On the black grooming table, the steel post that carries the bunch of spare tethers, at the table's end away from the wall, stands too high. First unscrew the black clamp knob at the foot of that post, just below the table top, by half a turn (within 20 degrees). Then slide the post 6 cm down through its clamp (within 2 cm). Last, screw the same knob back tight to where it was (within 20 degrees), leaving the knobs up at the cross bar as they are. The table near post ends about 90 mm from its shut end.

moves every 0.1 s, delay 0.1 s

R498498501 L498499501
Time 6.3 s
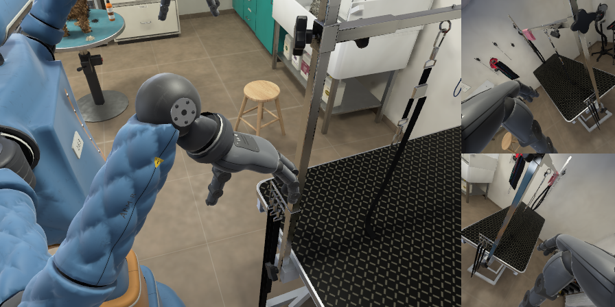C543 R508603341500600500596500528096t517487622i529606624m506607625r482607621e443603289 L477573446500600500404500472096t517513622i529394623m506393625r482393621e409547501

R498499501 L498500501
R498503501e502506501 L498503501e504507500
R498507501e503512502 L498507501e506514501
R498511501e504517503 L498511501e505518501
R498514501e504520503 L498515502e504521500
R498518501e504523503 L498519501e505524500
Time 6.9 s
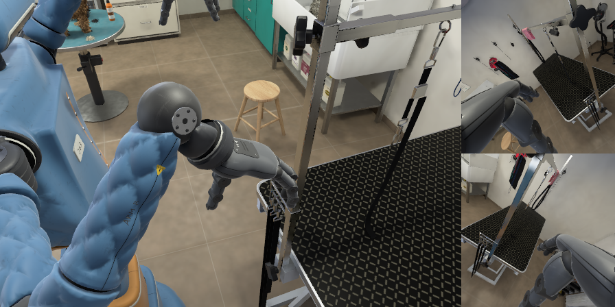C543 R507607341500600500596500528096t517487622i529606624m506607625r482607621e444608289 L477576446500600500404500472096t517513622i529394623m506393625r482393621e411552502

R498521501e502524502 L498521501e505525501
R498524501e500524500 L498524501e505526503
R498523501e501524500 L497523501e505525502
R498519501e503522502 L498520502e504523501
R498517502e503521502 L498518502e503522500
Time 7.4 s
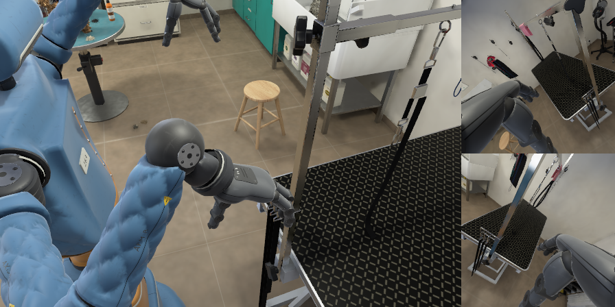C543 R508620340500600500596500528096t517487622i529606624m506607625r482607621e444621289 L477589446500600500404500472096t517513622i529394623m506393625r482393621e413566503

R498518502e503522502 L498519501e503523500
R498519501e503523502 L498519501e504523499
R499520501e502523501 L498520501e504523500
R499519501e503521501 L498519501e503522500
R498519501e502522501 L498519501e503522500
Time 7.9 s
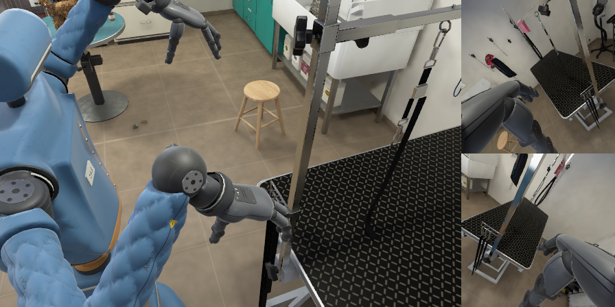C543 R508631341500600500596500528096t517487622i529606624m506607625r482607621e445633290 L478600446500600500404500472096t517513622i529394623m506393625r482393621e414578503

R498518501e503522502 L498519501e503522500
R498517501e504522502 L498518501e504522500
R498517501e503521502 L499517501e504521500
R498517501e502520501 L499518501e503520500
R499517500e502520501 L498518501e503521500
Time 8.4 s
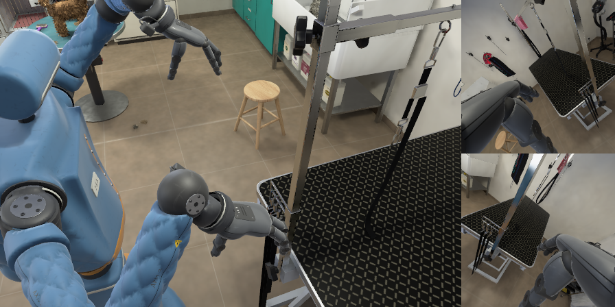C543 R508642341500600500596500528096t517487622i529606624m506607625r482607621e446645290 L478611446500600500404500472096t517513622i529394623m506393625r482393621e416590504

R498518500e503521501 L497519501e504522500
R498518501e503521501 L498518501e504522500
R499519501e503521501 L499519501e504522500
R499519501e503522501 L498520501e504522501
R498519501e503522501 L498519501e504522501
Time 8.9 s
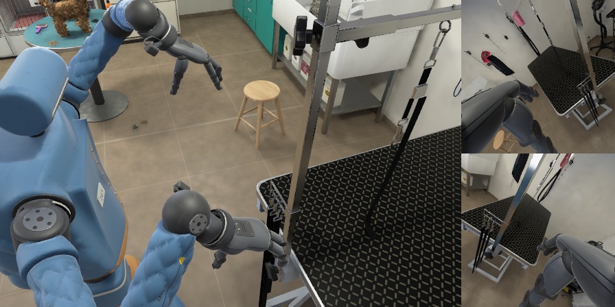C543 R508653341500600500596500528096t517487622i529606624m506607625r482607621e447657290 L478623446500600500404500472096t517513622i529394623m506393625r482393621e417602504

R498519501e503522501 L498518501e504522500
R498519501e504523501 L498520501e505523500
R498519501e504523502 L498520501e505523501
R498519501e504522501 L498519501e505522501
R498518501e503521501 L498518501e505522501
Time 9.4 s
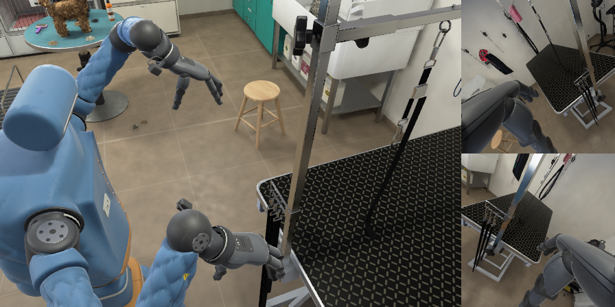C543 R508665341500600500596500528096t517487622i529606624m506607625r482607621e448669290 L478634446500600500404500472096t517513622i529394623m506393625r482393621e419614505

R498518501e503521501 L498519501e505522501
R498518501e504522501 L498518501e505522501
R498516501e506522503 L498516501e505521500
R498512501e508520504 L498513501e505520499
R498508501e507515504 L498508501e504515499
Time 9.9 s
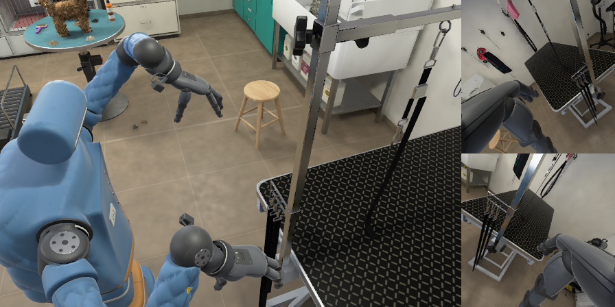C543 R508676341500600500596500528096t517487622i529606624m506607625r482607621e449681290 L478645446500600500404500472096t517513622i529394623m506393625r482393621e422626506

R498504501e504509503 L497504501e503509499
Re502503501 L497500500e503504499
hold
R498499500
hold
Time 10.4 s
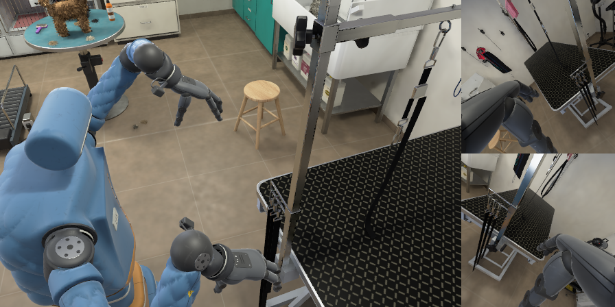C543 R507678341500600500596500528096t517487622i529606624m506607625r482607621e451685291 L477647446500600500404500472096t517513622i529394623m506393625r482393621e423630505

hold
R500509507500494499500 L504501498495500498500t500499500i500501500r500502500e499500503
R500520513501488497500 L511503495490500496500t500494502i500503501m500502500r500504500e498501506
R499531517502483495500 L518504493486499495500t500499501i500501501r500502500e502508509
R498538519502480493500 L524505491482499494500t500493502i500504501m500501500r500505500
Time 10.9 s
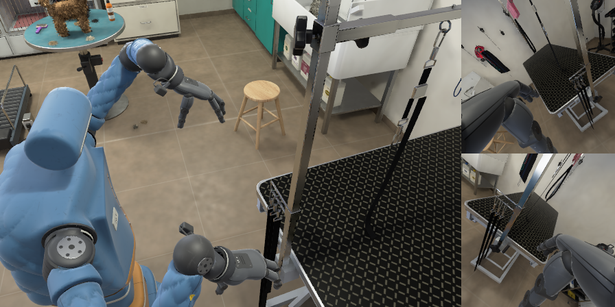C543 R508683343502600501593498536096t517487622i529606623m506607625r482607621e448686289 L480648445502600493404500472096t517511622i529395624m506393625r482395621e422630507

R497541520503480492500 L527506490480499493500t500490502i499507501m500501500
R496541521504480491500 L527507491480499493500t500495501i500504500m500505500r500504500
R494544522505481489500 L528508491480499492500i500500499r500503500
R493546521506482487500t500501500i500499500m500498500r500499500 L529508491479499492500i500497498m500505500r500505500
R494548521507483486500t500504501i500498501m500499500 L529508490479499493500i500497498m500505500
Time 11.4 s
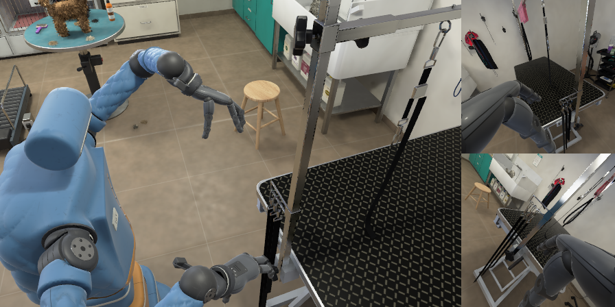C543 R507706355516598509571482568096t517487622i529606623m506607625r482607621e428674280 L496652438515590458405502470086t517504624i528405627m506398625r483401621e428641513

R494549521508485484500t500501500i500499500m500499500r500499500 L529508489479499493500t500498500i500499498m500505500r500505500
R494548521509488482500t500502501i500498501m500497500r500497500 L529509489479499492500t500495499i500502498m500505500r500504500
R495545520509490481500t500503501i500496501m500498500r500499500 L527508490480499493500t500506499i500504498m500505500r500504500
R495535517507493484500m500495500r500495500 L520506492484500495500i501491499m500505500r500504500
R498522512504497488500t500507502i500496501m500500501 L512503494490500496500t500498500i500496500m500501500
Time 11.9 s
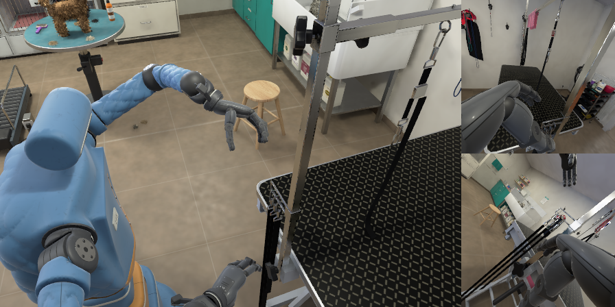C543 R506733367540586530541453578096t517490623i529603624m506604625r482604621e428676280 L514656430526564428405502467078t517502624i528408625m506406624r483407621e434656516

R499514509503499490500t500501500i500499500m500499500r500499500 L507501496493499497500t500482501i500506500m500502500
R499513508503499491500m500498500r500499500 L507501496493499497500t500496500i500503499m500502500
R499514508503499492500 L508502496493500497500t500498499i500501499
R499515508503499492500t500499500 L508502496493500498500t500503499i500499499m500501500
R501521512504499486500t500502500i500498500m500497500r500497500e513528508 L511503493490500497500t500490501i500506501m500502500r500503500
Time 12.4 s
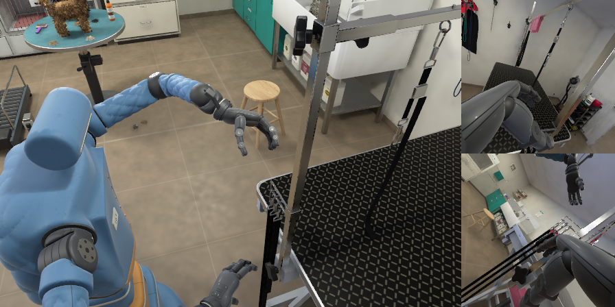C543 R506743372554575538528441576090t517493623i528600625m506601625r483601621e432686281 L520657427530550418406502467074t517498624i528406625m506409624r484410621e437663515

R506534519506500474500t500506501m500499500e519550516 L519505487484499494500t500498500i500502500r500502500
R511541525508503464500t500502500i500499500m500499500r500499500 L523507482480499493500t500496500i500505500m500505500r500505500
R513540524507506464500t500501500r500496500 L522508480479500494500t500499499
R515529521505507467500t500509501i500495501m500496500r500495500 L517505481481500494500t500497500i500504500m500505500r500505500
R514519517503507472500t500500499i500499500m500499500r500499500 L512503484485499495500t500496500i500505500m500504500
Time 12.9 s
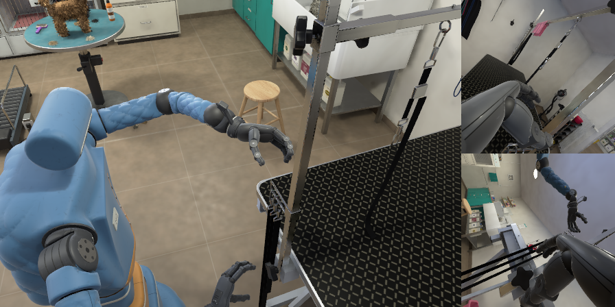C543 R512760382584535542496427568086t517496624i528598625m506599625r483598621e440714292 L531660418533521408406500466064t517493624i527412625m506414625r484414621e443678508

R513511512502506478500t500503500i500497500m500495500r500497500 L508501487488499496500t500496500i500505500
R510506508501505486500t500500499i500498499m500496500 L505501491492500497500t500493500
R505503505501503492500m500496500 L502500496496500499500t500499500
R501500502t500504500i500499500m500499500 L499499499t500496500i500503500m500502500
Rt500516501i499493501m500495500 Lt500502500i500501500m500501500
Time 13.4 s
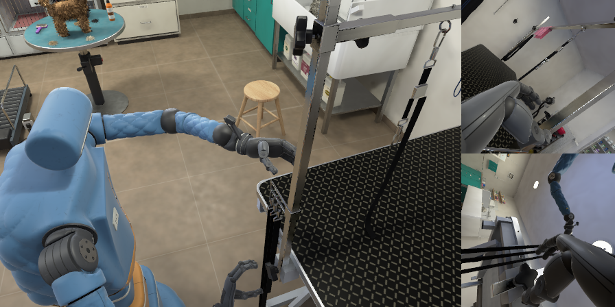C543 R519766388594500534476429566076t517501624i528593625m506593625r483593621e443733307 L536661411534501406406500466053t517487624i527418625m506417625r484417621e446690499

Rt500499500i500499500m500499500
Li500499500m500499500
Rm500502500 Lt500501500
L498498501
R498497501 L497497501
